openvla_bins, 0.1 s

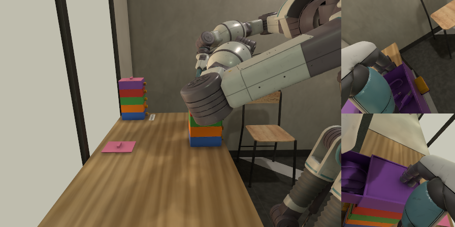R 172 -139 1163, 3 96 29, -34 29 -90, 119, tips 21 -19 149, 30 135 151, 6 136 152. L 321 -96 1109, 2 95 30, 4 30 -95, 115, tips 22 15 151, 29 -123 156, 6 -117 155. Base. Camera 509, -3 -95 -31

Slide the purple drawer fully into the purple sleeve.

128 128 128 128 128 128 255 128 128 128 128 128 128 128 128 128 118 128 128 128 128 128 214 128 129 128 128 128 128 128 127 128 128 128 128
